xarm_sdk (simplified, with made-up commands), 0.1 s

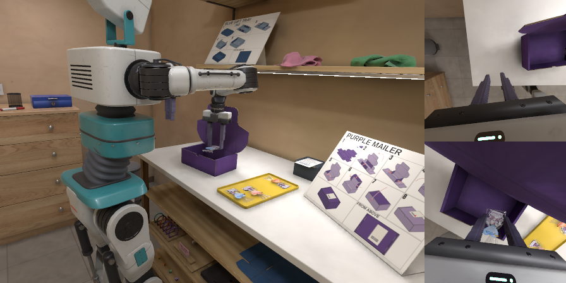R 495 -72 119, -1 0 -100, 33 -94 0, 49. L 460 240 210, 0 0 -100, 0 -100 0, 30. Base. Camera -373 -859 459, 71 66 -26, 69 -72 5
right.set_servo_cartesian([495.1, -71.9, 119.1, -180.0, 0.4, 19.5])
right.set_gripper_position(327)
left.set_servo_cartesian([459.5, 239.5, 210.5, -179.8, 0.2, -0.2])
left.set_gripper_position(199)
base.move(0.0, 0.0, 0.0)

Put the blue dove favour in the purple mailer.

right.set_servo_cartesian([507.7, -32.4, 119.1, -179.7, 0.0, 10.5])
right.set_gripper_position(296)
left.set_servo_cartesian([459.8, 239.7, 210.1, -179.9, 0.2, -0.2])
